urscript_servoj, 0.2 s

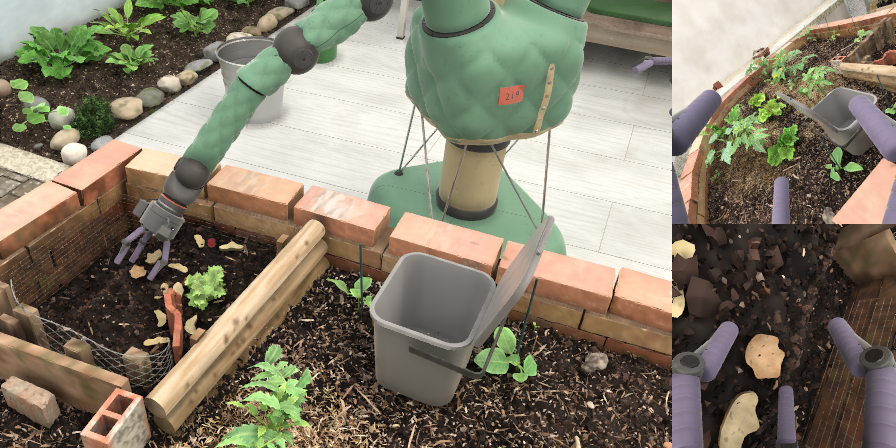R joints 87 98 -9 32 107 14 -32, 138 -913 28, 28 -64 -71, 27 -66 70, 78. L joints 15 26 30 102 84 67 15, 512 25 518, 29 -95 -7, -96 -29 -5, 102. Torso joints 9. Camera 1373 -901 1034, -75 28 -60, 33 94 3
servoj([1.5141, 1.7062, -0.1525, 0.5653, 1.8637, 0.2456, -0.5612]) # right
rq_move(59) # right
servoj([0.2533, 0.4525, 0.5273, 1.7783, 1.4728, 1.1727, 0.2610]) # left
rq_move(0) # left
set_torso([0.009])

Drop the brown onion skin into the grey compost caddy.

servoj([1.5149, 1.7274, -0.1586, 0.5429, 1.8720, 0.2472, -0.5704]) # right
